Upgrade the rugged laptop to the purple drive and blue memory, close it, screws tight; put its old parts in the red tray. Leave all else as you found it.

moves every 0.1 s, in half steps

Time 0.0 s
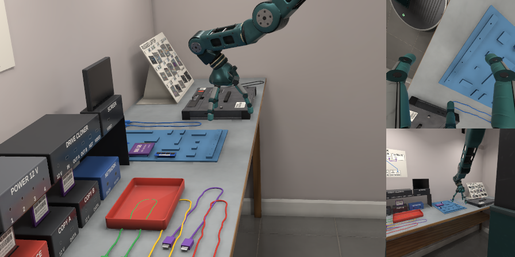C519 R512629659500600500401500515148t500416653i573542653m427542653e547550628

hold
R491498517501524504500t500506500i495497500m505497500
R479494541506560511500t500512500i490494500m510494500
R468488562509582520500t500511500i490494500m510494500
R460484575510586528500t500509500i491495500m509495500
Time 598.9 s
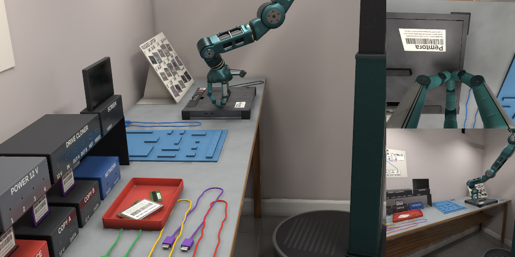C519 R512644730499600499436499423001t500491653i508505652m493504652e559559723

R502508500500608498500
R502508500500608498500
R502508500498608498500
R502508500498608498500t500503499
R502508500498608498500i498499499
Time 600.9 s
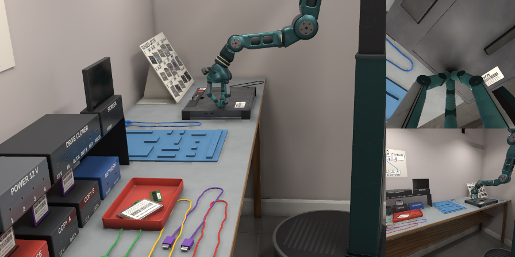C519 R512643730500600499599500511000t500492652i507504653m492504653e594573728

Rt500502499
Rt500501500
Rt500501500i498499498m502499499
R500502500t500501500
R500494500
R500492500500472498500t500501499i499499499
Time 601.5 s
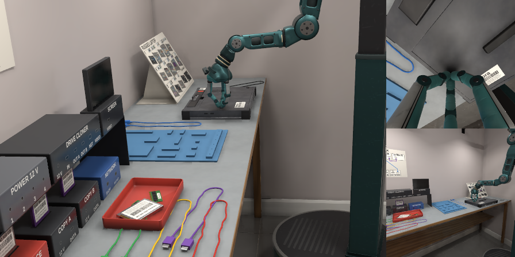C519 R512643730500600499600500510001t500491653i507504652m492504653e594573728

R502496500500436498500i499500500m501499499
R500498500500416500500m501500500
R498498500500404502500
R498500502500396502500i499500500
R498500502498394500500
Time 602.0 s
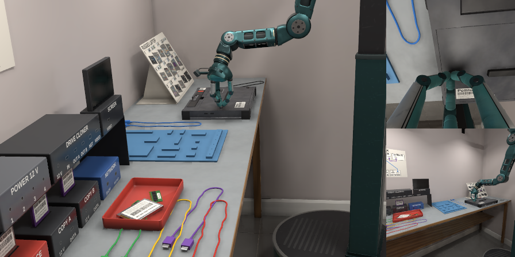C519 R512642730500600500563499578001t500491652i508505653m492504653e587571731

R498500502498394500500
R498500502498394500500
R500500500500394500500
R500498500500394500500
R500500500500394498500
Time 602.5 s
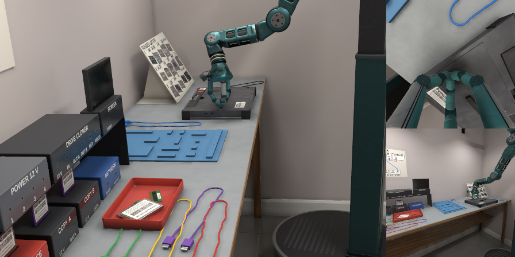C519 R512642730499600500478500597001t500491652i508505653m492504653e568564734

R498500502500394498500
R498498500500394500500
R500498500500396500500
R500500500502396500500
R500500498502394500500
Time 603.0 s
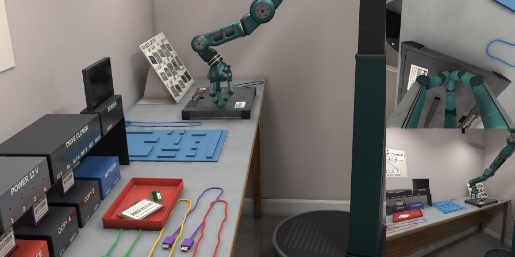C519 R512642730500600499403500524001t500491652i508505653m492504653e554555730

R500500498500394500500
R498498500500394500500
R500500500500394500500
R500502498502394500500
R500500498502394500500
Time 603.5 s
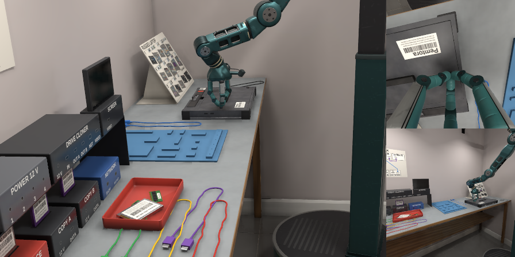C519 R512642730501600499421500438001t500491652i508505653m492504653e560559723

R502500498500394502500
R502500500500394502500
R502500500500396502500
R502502500500396500500
R502502500500394502500
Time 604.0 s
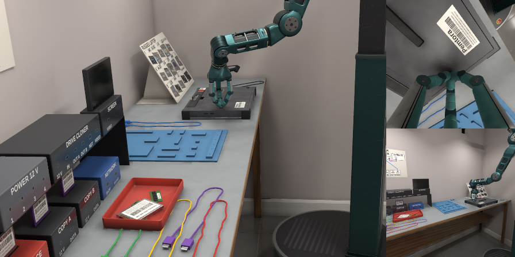C519 R512642730501600499520499402001t500491652i508505653m492504653e578569722

R500500500500394502500
R502500500500396502500
R502500498498398502500
R500502500498406502500
R500502502498416502500
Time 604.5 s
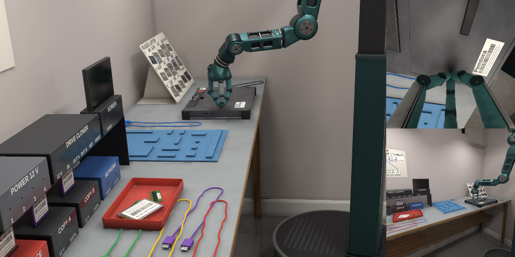C519 R512642730501600500589499454001t500491652i508505653m492504653e593573726

R500500502500444502500
R500500502500478502500
R500500500
hold
hold
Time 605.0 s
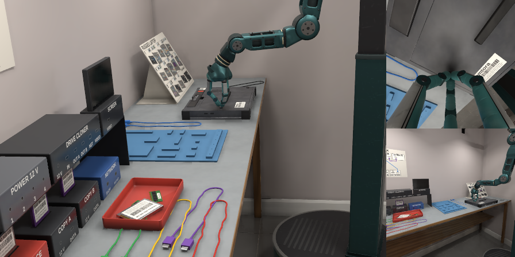C519 R512642730500600500599500485001t500491652i508505653m492504653e594573727

R500508500
R500516500500502500500
R502514500500528498500
R502510500500560498500
R500510500500580498500
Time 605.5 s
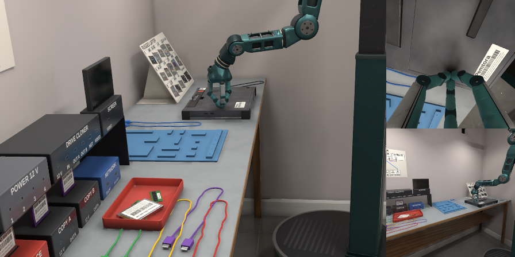C519 R512644730500600499590499457001t500491652i508505653m493504652e593573726

R500508500500594498500t500501500
R500508500502604498500
R500508500502608498500
R500508500502608498500
R500508500502608498500i498499500
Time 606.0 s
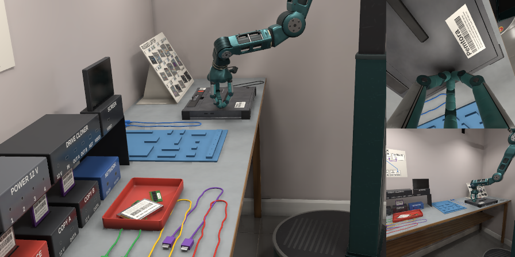C519 R512644730500600499515499401001t500491653i508505653m493504652e579569723

R500508500500608498500
R500508500500608498500
R500508500501608496500i498499499
R500508500501608496500
R500508500500606498500
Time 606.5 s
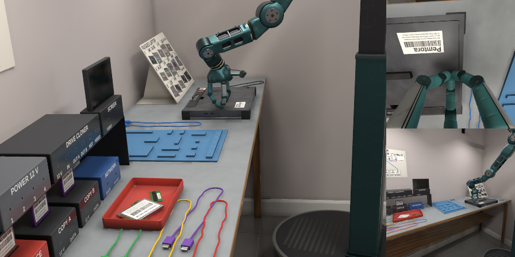C519 R512644730500600500424499435001t500491653i508504653m493504652e560559722

R500508500500606498500t500502499
R502508500500608498500
R502508500500608498500i498499499
R502508500498606498500
R502508500498608500500
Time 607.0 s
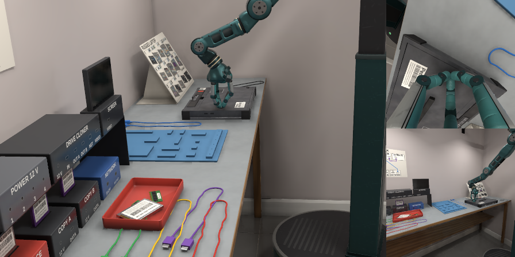C519 R512644730500600500402500519001t500491653i508504652m493504652e551552730

R502508500498608500500
R502508500498606500500i498499499
R502508500500606500500t500503499
R502508500500608500500
R502508500498608500500i497499499
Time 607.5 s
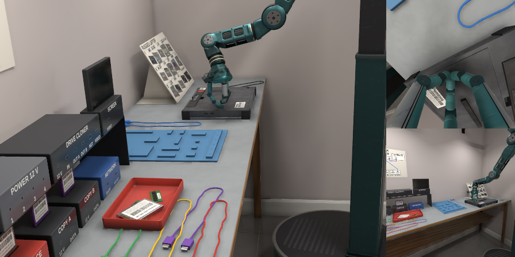C519 R512644730500600501473499596001t500491653i508504652m493504652e566563735

R502510500498608500500
R502510500500608500500
R502510498500608500500
R500512498500606500500
R500512498500606500500i497498499
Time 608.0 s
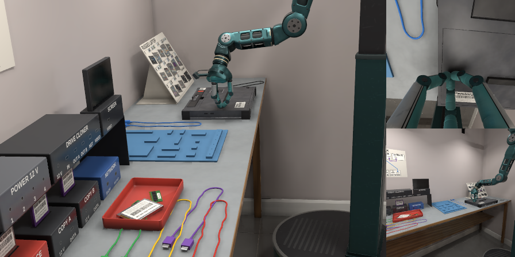C519 R512644730501600500567499575001t500492652i507504652m492505653e584571732

R502512498500604500500
R502512498502596500500
R502512498502588500500
R500512498500562500500
R500512500500526500500
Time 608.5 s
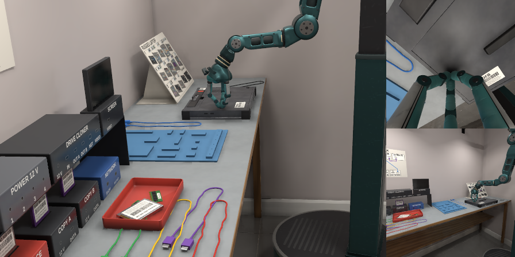C519 R512644730500600499599500511001t500492652i507504653m492505653e593573728

Rm502499500
hold
hold
R500504498
R500494500m503498499
R500492500500480498500t500502499
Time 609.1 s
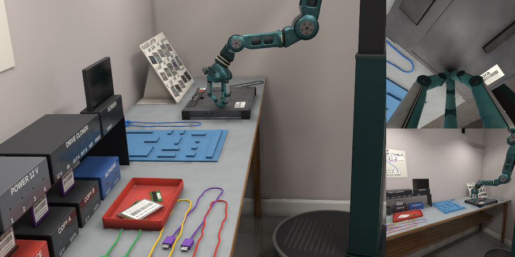C519 R512643730501600500599499512000t500492653i507504653m492504653e594573728

R500494500500444500500t500501499i499499499m501499499
R500498500500420502500t500500499i500500499
R502500500500406500500t500500499
R498498502500398500500t500501500
R496500501498394500500t500501500i499500500
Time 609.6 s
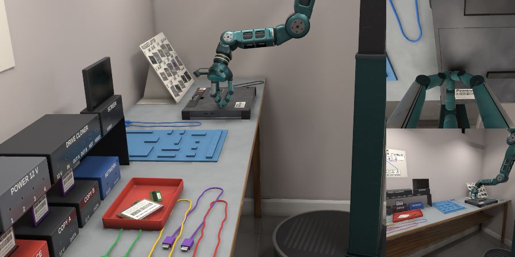C519 R512642730500600501559499581001t500491652i508505652m492504653e587571731

R498500502498394500500
R498500502498394500500
R500500500498394500500
R500500500500394500500
R500500500500394498500
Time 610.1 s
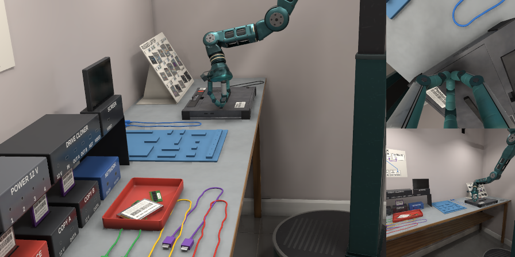C519 R512642730499600499463500593001t500491653i508505653m492504653e569564735

R500498500500394498500
R500498500500394500500
R500500500502394500500
R500500500502404500500
R500498500500442498500
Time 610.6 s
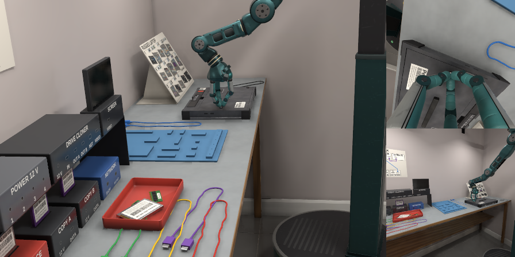C519 R512642730500600499403500526001t500491653i508505653m492504653e555555731

hold
hold
R500502500
R500510500
R500516500500508500500
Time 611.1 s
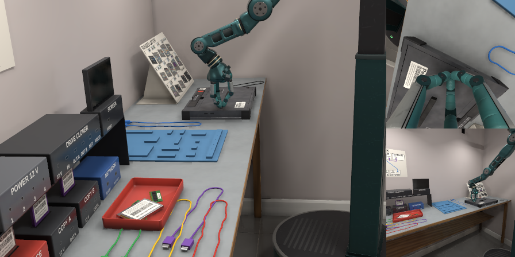C519 R512643730501600499403501523001t500491653i508505653m492504653e552553730

R500512500500544500500
R500508500502584500500
R500510500502604500500
R502512500500608500500
R502512500498608500500
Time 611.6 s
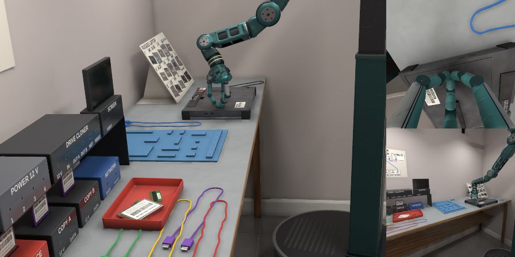C519 R512644730501600501442500582002t500491653i508505653m493504652e561559734

R502514498498608500500
R502514498500608500500t500502500
R502514498500608500500
R500514500500608500500i498499499
R502514500502608500500
